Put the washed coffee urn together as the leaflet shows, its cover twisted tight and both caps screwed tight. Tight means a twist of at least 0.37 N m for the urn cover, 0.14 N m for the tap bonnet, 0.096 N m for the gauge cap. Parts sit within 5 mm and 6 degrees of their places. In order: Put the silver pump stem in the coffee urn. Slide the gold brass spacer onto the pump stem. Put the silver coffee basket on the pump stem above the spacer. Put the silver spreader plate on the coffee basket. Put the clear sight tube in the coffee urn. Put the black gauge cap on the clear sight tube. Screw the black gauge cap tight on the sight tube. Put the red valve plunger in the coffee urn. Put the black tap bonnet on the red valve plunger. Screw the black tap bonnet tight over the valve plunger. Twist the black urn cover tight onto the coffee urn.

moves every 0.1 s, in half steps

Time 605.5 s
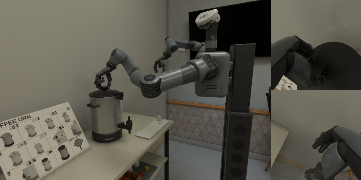C512 R548538612502600504427498568054t516512624i527582625m506582625r487540566e647494637 L450550526500600501598500481033t517478623i526429625m506429624r487458557e518537449

R445524391511468495500 L502502499500538500500
R446524385514464496500 L502502499500540500500t501472492i499516496r500499499
R448526384517460496500e358456489 L502502499500540500500
R450528385518458498500e361458472 L502502499502538499500
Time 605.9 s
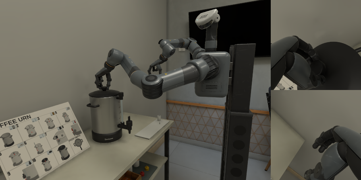C512 R536544588503599517410495544055t516511624i527582625m506583625r487540566e617485639 L450550526500600501588500453033t516478623i526429625m506429624r486457556e519537445

R455530384517458501500e364468458 L502502499502538499500
R457532383517456501500e370478448 L502502499500540500500
R457534383517456501500e377486436 L500502500500540500500
R458538385517454504500e387494427 L500502500500536500500
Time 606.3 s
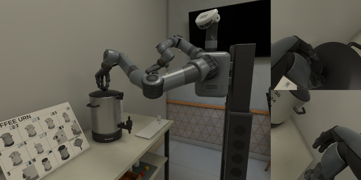C512 R526551563495595530401491512055t516511624i527582625m506583625r487540566e587479627 L450551526500600501571500429033t516478623i526429625m506429624r486457556e519536444

R460542388518454505500 L500502500500532500500
R461546390517454508500 L501502502500526500500
R461548390515456509500 L501502502500516500500
R460552393514456510500
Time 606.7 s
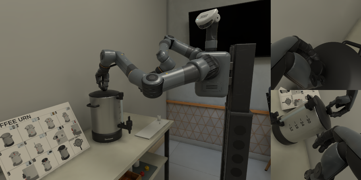C512 R517561538478590537404486477055t516511624i527582625m506583625r487540566e566481608 L450551526500600501558500419033t515479623i526430625m506429624r486457556e519536444

R460556395515458512500 L500502500500502500500t504472492i499515496
R460560400513460513500
R458564401510462512500
R456570405508464512500
